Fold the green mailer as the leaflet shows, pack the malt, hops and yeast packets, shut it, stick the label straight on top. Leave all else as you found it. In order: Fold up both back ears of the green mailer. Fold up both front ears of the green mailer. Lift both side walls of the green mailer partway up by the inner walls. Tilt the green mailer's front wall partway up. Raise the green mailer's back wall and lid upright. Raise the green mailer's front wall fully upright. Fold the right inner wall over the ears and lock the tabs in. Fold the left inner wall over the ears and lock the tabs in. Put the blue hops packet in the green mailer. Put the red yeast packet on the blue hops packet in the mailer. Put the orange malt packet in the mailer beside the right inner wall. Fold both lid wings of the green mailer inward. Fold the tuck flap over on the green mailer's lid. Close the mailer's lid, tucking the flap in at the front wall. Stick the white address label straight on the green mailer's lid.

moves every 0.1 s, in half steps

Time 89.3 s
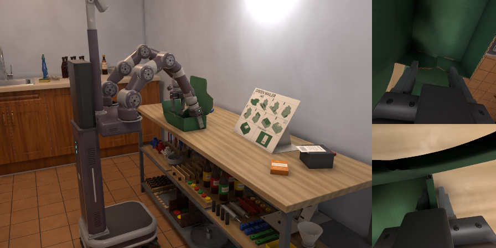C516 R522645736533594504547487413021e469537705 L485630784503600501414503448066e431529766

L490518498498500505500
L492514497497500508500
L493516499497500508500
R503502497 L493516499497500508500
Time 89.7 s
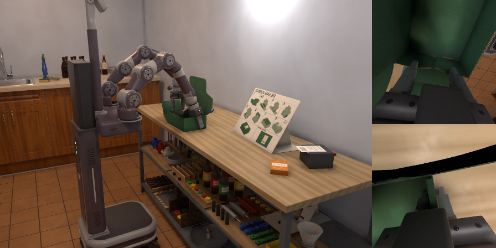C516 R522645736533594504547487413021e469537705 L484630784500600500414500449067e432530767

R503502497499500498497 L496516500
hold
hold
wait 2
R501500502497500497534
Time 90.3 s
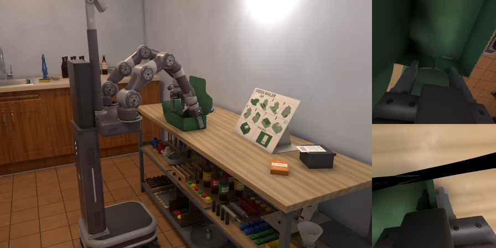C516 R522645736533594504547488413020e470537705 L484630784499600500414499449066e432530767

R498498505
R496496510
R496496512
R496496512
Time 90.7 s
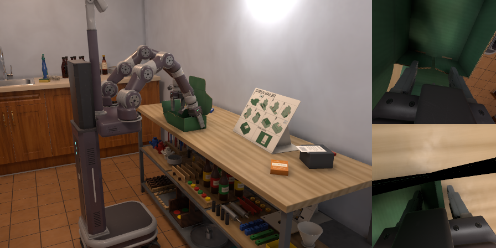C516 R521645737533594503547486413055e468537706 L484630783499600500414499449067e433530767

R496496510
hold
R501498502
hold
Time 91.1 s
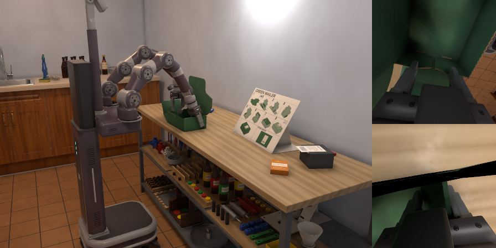C516 R521644739534594503547486413055e468537707 L484630783499600499414498449067e433530767

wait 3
R500500500
hold
hold
R501502493500500500492
R505502487500500500476
R508502488
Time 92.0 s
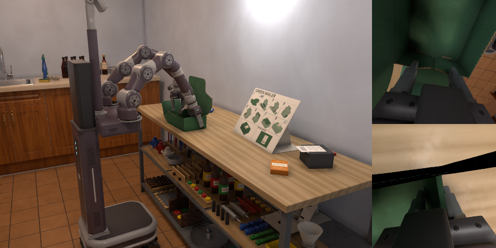C516 R521644737534594503547486413032e468537706 L484630784499600499414498449067e433530767

R507500491500500500490
R505500491500500500469
R504498494
hold
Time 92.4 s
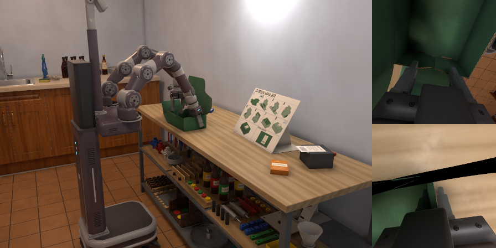C516 R522643736533594506547489413018e469536704 L484630784498600499414498449066e433531767

hold
L497516499
R505502491
hold
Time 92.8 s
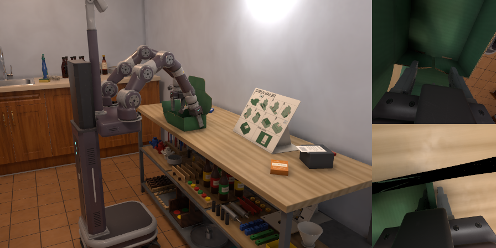C516 R522643736532595506547490412017e469536704 L484630784498600499414498449066e433531767

hold
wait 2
R505508491
R505512491
R505516491
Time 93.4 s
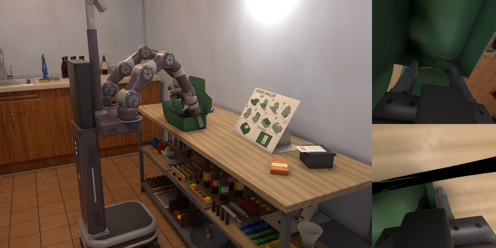C516 R522644736532595507547491412017e470536704 L484630784498600499414498449067e433531767

R505520491
R505524491
R505530491 L496516500500498504500
hold
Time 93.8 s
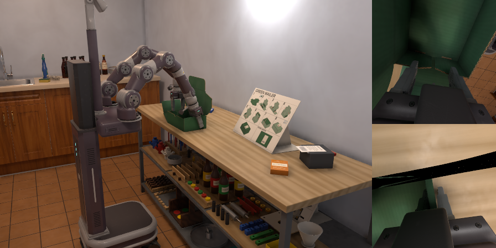C516 R522645736533594508547491412018e470537704 L484630784499600499414498449067e433531767

L497516499
hold
hold
R503526492488500498507
hold
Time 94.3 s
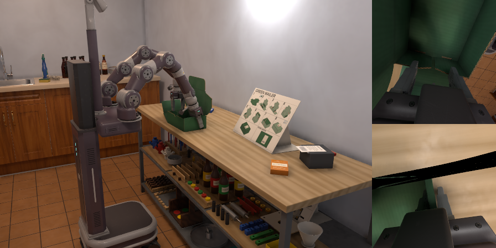C516 R522645736533594507547491412018e470537704 L484630784498600499414498448066e433531767

R503526492488500498507
R504522494493498499507
hold
R504520494495500498507
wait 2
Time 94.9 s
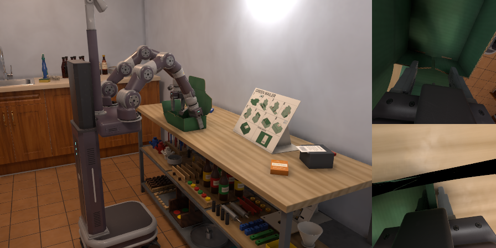C516 R522646736532594505547489413019e470538705 L484630784498600499414498448066e433531767

L496498500
L493478499501496502500
L489460500502484495500
L481452501505470487473
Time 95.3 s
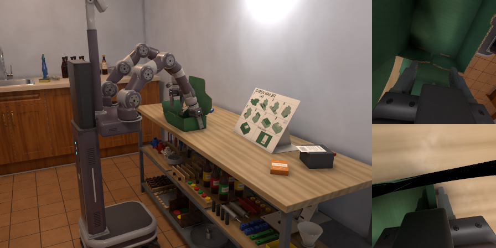C516 R522646736532595505547489413019e470538705 L482624784501600500419501441065e430527766

L476454505505456481500
L475460513502448480500
L479470524495444483500
L484480530487442484493
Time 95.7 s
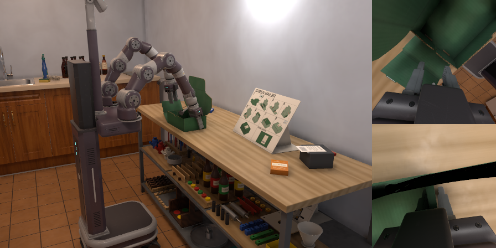C516 R522646736532595505547489413019e470538705 L477616788515599503450510414034e418518765

L485486537482444483500
L486488538481446484496
L488490540481444484500
L490490539481444484497
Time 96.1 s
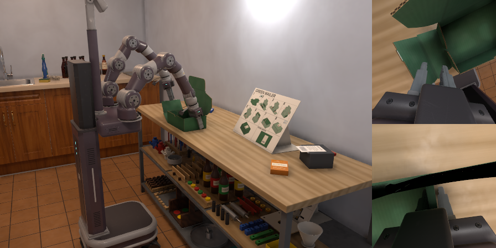C516 R522646736532595505547489413019e470538705 L474613797528596498492500400027e412516769

L488490540481444484500
L488488540480446482494
L487492542478446483500
L486498549478448483500
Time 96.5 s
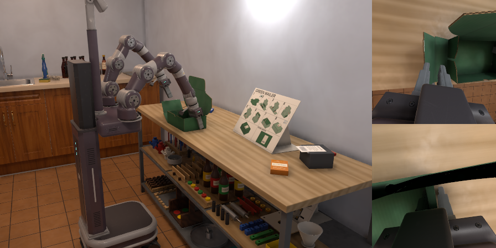C516 R522646736532595505547489413019e470538705 L471611806542591497533481407021e406515773

L487510562476462479500
L489526572473474477503
L492544570473484477500
L497554555475494476519
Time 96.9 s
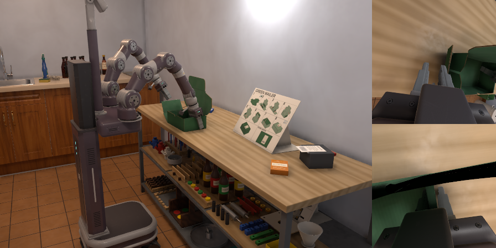C516 R522646736532595505547489413019e470538705 L468618821558581487543456421037e406522786

L506562530477496477500
L516564502479496481512
L525544470484498487500
L532520448488500492509
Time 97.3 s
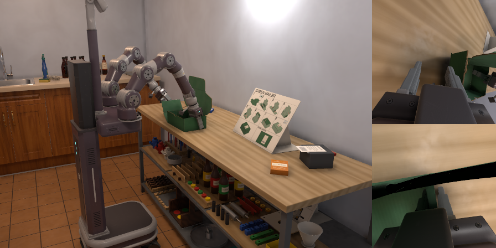C516 R522646736532595505547489413019e470538705 L472629820568570478539440430061e409534798

L537506437489502494500
L536500435486502493505
L534496436484502492500
L533492439484502493500
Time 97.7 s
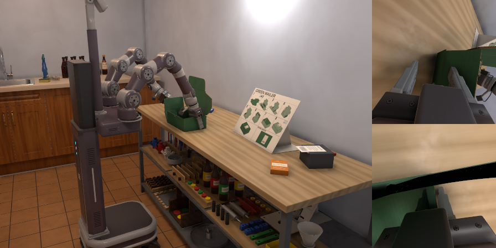C516 R522646736532595505547489413019e470538705 L480629807571563470534431437066e413535795

L531490444488504498500
L528492447493508503500
L527494450496510506500
L525498451497508508500
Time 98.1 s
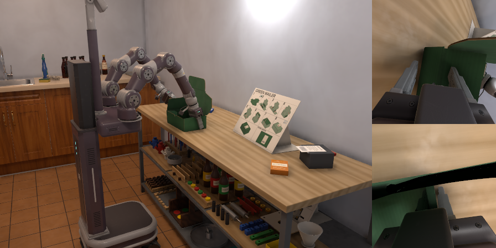C516 R522646736532595505547489413019e470538705 L486628795568563462533428439066e418534791

L524502453497508508500
L523504456498510510500
L524508460503512514500
L521512463508512518500
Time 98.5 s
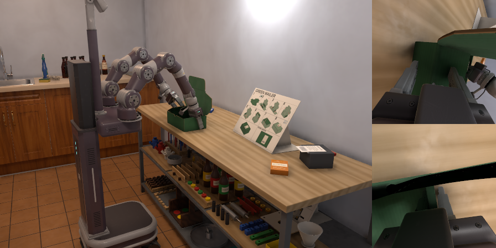C516 R522646736532595505547489413019e470538705 L490629786558569458535432436066e423534786

L513508475505508513500
hold
L501502497
hold
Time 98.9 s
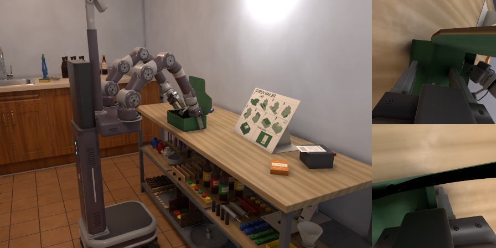C516 R522646736532595505547489413019e470538705 L491630784555572457536434434067e425534784

L501502497505500502497
L505508496522502517500
L510514494542506533500
L512516493551504535500
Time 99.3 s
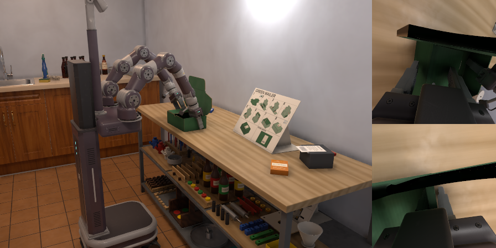C516 R522646736532595505547489413019e470538705 L492632783541587473542455421064e427531778

L514518497554502532500
L514524498555502529500
L514528503552500526497
L510534509546498518500
